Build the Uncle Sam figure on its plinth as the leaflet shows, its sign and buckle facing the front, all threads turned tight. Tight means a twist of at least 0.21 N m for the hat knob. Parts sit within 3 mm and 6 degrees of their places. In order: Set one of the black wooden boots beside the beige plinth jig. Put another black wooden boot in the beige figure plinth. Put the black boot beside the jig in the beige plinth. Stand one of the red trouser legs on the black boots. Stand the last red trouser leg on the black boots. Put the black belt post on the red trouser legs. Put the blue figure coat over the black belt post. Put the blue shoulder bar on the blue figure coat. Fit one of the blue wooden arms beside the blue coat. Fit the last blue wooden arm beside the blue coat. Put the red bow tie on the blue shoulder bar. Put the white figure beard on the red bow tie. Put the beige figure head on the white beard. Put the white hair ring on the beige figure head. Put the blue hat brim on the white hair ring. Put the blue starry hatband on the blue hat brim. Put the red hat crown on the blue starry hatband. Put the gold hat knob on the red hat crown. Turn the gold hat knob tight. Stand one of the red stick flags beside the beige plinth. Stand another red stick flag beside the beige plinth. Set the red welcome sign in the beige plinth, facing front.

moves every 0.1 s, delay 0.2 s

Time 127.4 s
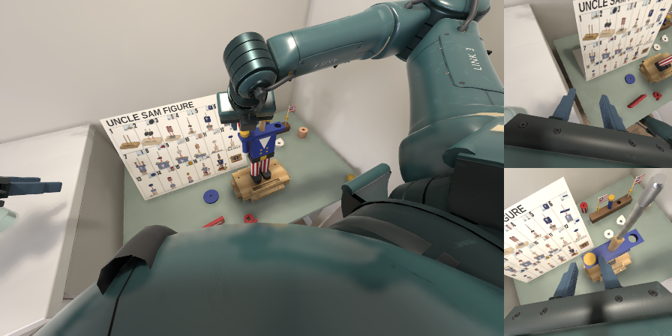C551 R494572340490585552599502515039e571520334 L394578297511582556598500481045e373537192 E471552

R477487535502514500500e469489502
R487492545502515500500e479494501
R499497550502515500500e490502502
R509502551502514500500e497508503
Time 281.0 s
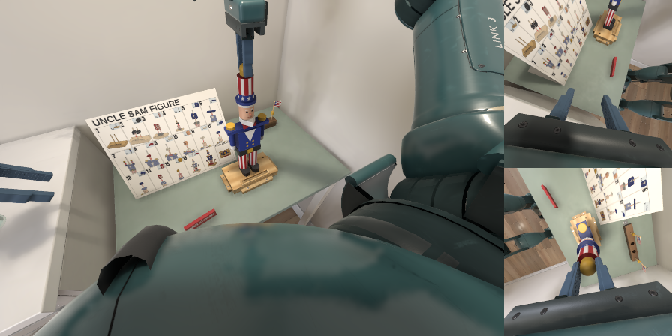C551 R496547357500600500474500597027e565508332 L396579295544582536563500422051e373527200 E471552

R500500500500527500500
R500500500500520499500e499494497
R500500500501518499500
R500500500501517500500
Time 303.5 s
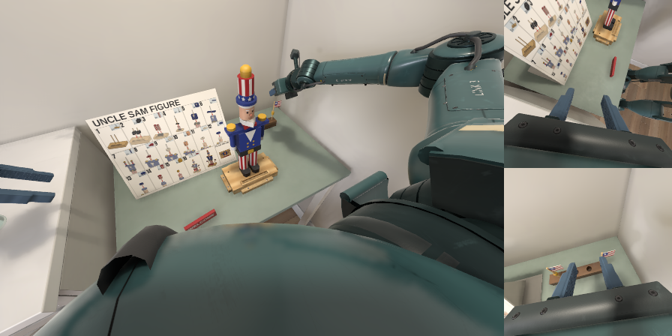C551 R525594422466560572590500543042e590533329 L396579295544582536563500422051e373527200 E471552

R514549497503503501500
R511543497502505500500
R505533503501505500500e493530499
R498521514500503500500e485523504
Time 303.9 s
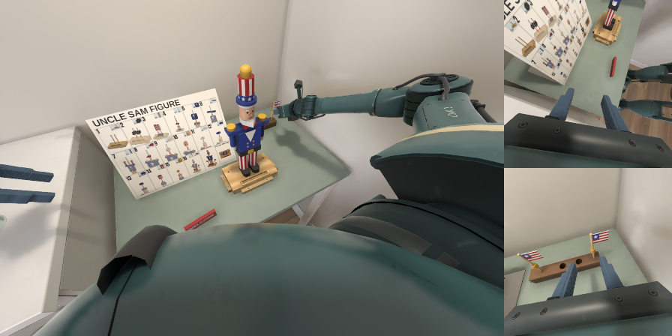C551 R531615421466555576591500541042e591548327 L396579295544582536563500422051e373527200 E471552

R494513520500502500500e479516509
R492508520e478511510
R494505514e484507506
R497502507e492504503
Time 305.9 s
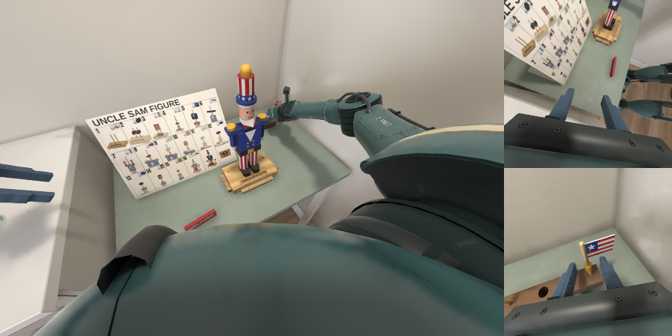C551 R525628440472555578594501533042e564561336 L396579295544582536563500422051e373527200 E471552

R500500500500500500462
hold
hold
hold
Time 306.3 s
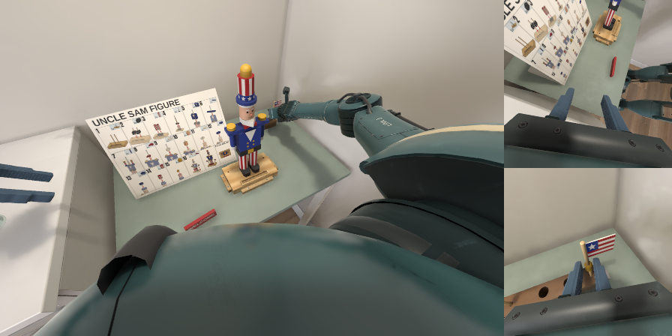C551 R525628440472555578594501533015e564561335 L396579295544582536563500422051e373527200 E471552

hold
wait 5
R501494500
R501488500
R501483500e509488502
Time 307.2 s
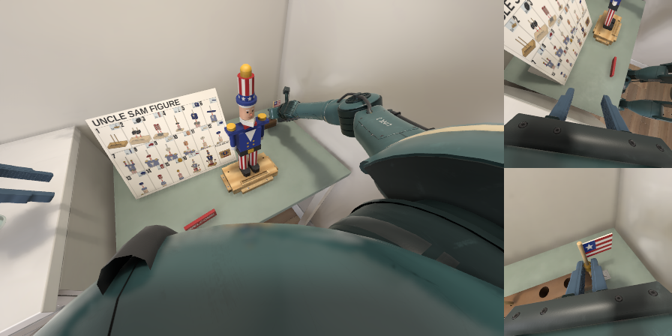C551 R525628440472555578594501533012e564561335 L396579295544582536563500422051e373527200 E471552

R501482500e509486501
R501482500501499500500e509486501
R502484497500497500500e512485499
R505489487500493500500e522486496
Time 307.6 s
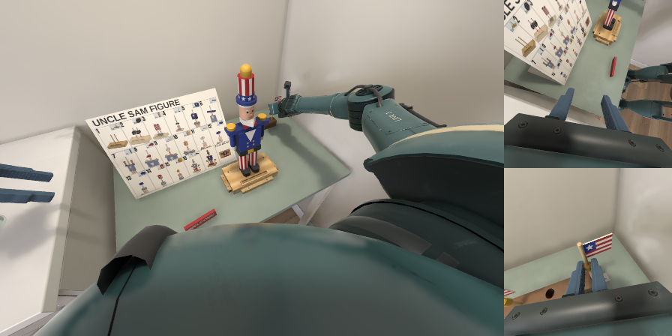C551 R525621440472555578594501533013e568557336 L396579295544582536563500422051e373527200 E471552

R509494476500489500500
R511501464501486500500
R510506456501485501500
R506508455504485503500
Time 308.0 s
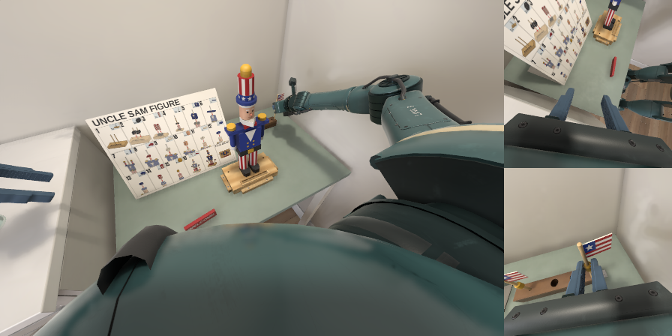C551 R528617433464555575590500544012e577551334 L396579295544582536563500422051e373527200 E471552

R503507458506486505500
R500505463507488505500
R498503469507491506500
R496502472507493506500
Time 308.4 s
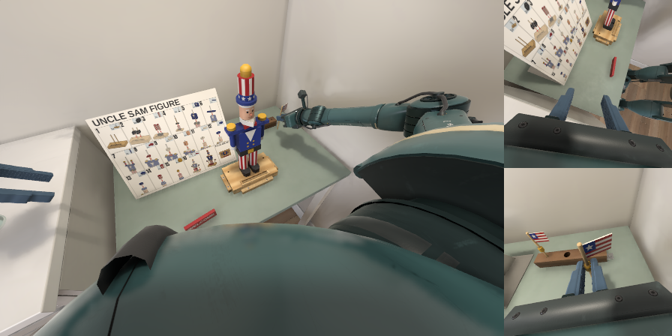C551 R531620415447548569580500561012e594555324 L396579295544582536563500422051e373527200 E471552

R495502472507494506500e514517478
R492501469508494507500e512515479
R490501466508495507500e511516478
R487501464507498507500e510520475
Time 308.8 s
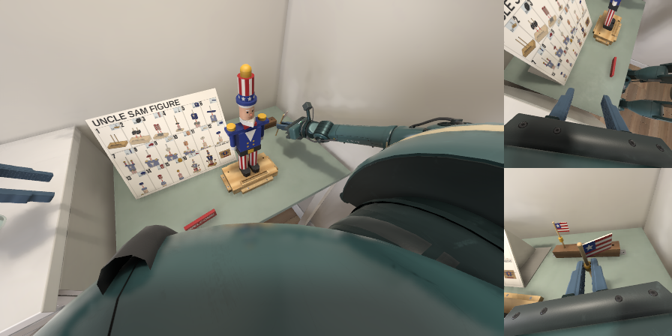C551 R529620403436536568573501568012e602564313 L396579295544582536563500422051e373527200 E471552

R484499465506501505500e508525471
R483498465504503503500e505530467
R487497473502504502500e503524472
R492498483500504500500e502511485
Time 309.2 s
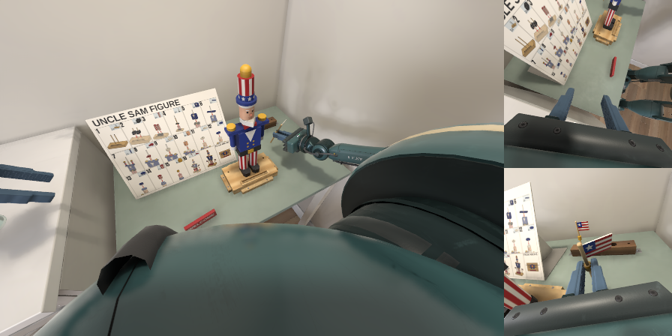C551 R524620389433524570572500569012e607572303 L396579295544582536563500422051e373527200 E471552

R493498490499504498500e502496501
R495499492498504498500e503486510
R496499491498504498500
R497500491498504498500
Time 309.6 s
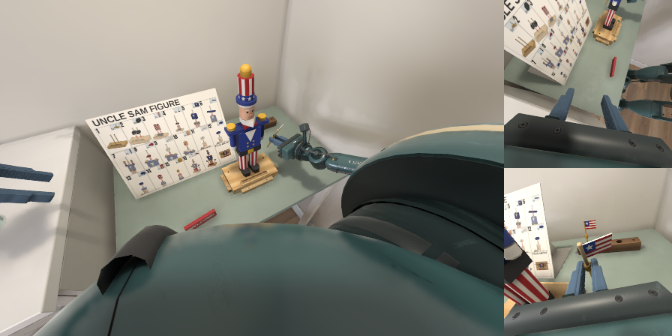C551 R520619381437525574576500565012e608577296 L396579295544582536563500422051e373527200 E471552

R496500491498504498500
R495499491497505498500
R494497487493510495500
R493496483488516493500
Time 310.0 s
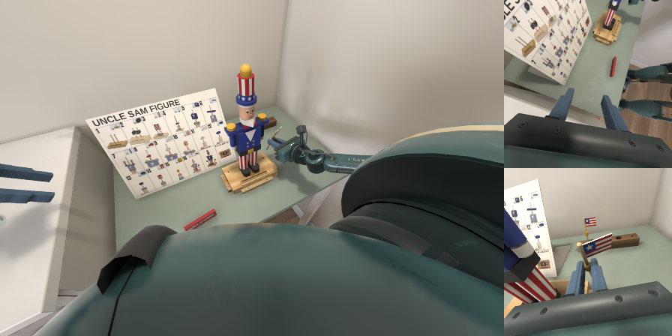C551 R519619378442529577580500560012e609572300 L396579295544582536563500422051e373527200 E471552

R495499484484519491500
R498501490483518492500
R498503498488513494500
R497503505494507497500
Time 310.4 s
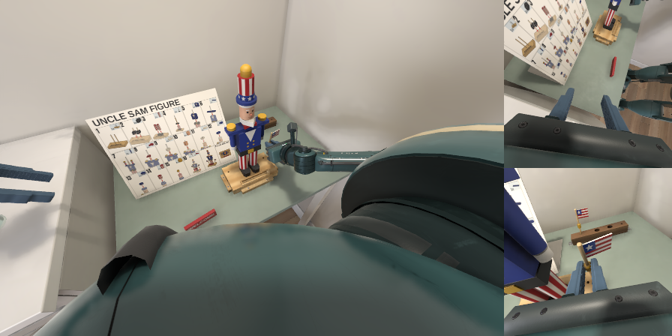C551 R516618372464547580591500541012e606570306 L396579295544582536563500422051e373527200 E471552

R498503508498503500500
R499501506
R500501503500501500500
hold
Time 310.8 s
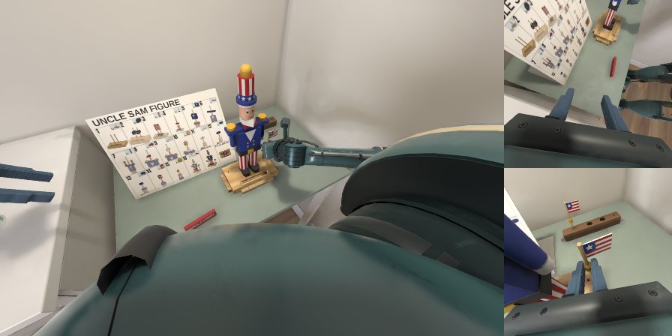C551 R516619373473555579595500532012e601574309 L396579295544582536563500422051e373527200 E471552

R500500501
hold
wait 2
R495500498500501500500
R490501496500503500500
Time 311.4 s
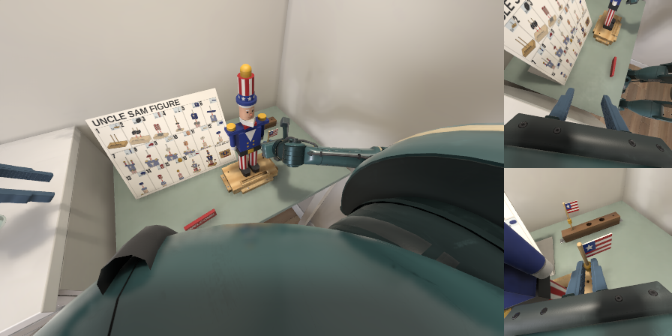C551 R515619374474555579595500531012e601574309 L396579295544582536563500422051e373527200 E471552

R490503496500503500500
R495504498500502500500
R498503500
R499502500
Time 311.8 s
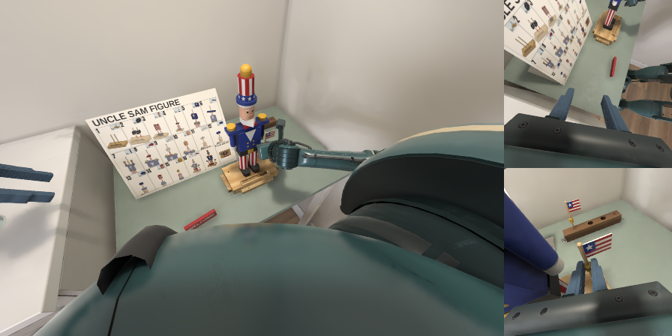C551 R512620373476555580596500528012e598578309 L396579295544582536563500422051e373527200 E471552

hold
R500500500500501500500
hold
hold
R500500500
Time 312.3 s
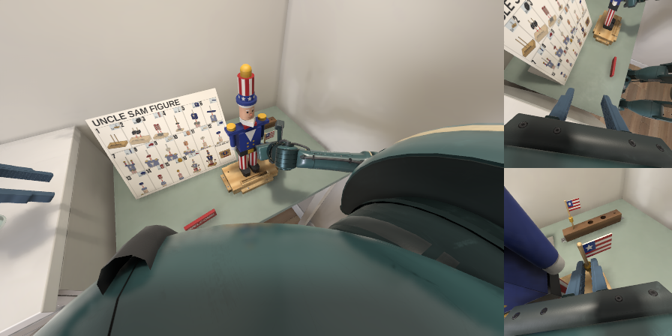C551 R512620373477555580596500527012e597579309 L396579295544582536563500422051e373527200 E471552

hold
hold
hold
R499500500
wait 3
R500502500499500499500
R500504500
R501506501499500499500
R501507501
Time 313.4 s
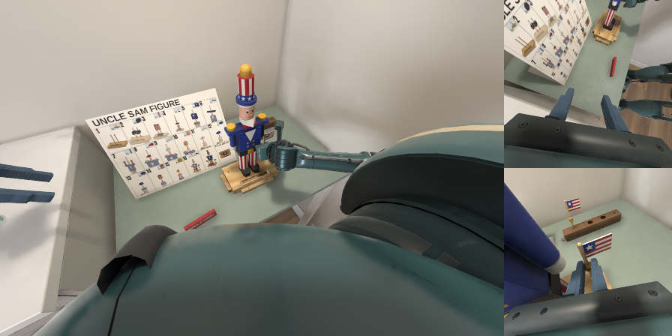C551 R512620372477555580596500527012e596579309 L396579295544582536563500422051e373527200 E471552

R500500500500500500500
hold
hold
hold
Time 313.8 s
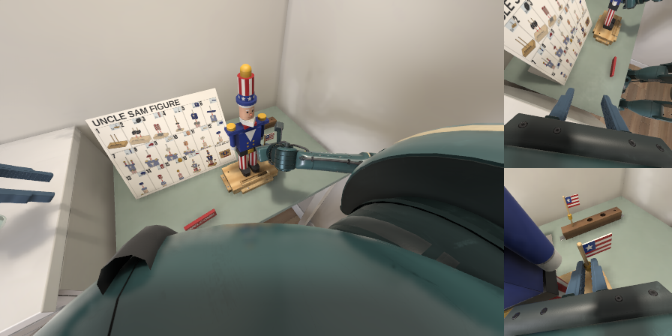C551 R512622372477556580596500528012e596580309 L396579295544582536563500422051e373527200 E471552

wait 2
R500500501
R500499501
R500498501
R500497500
R500498500499501499500
hold
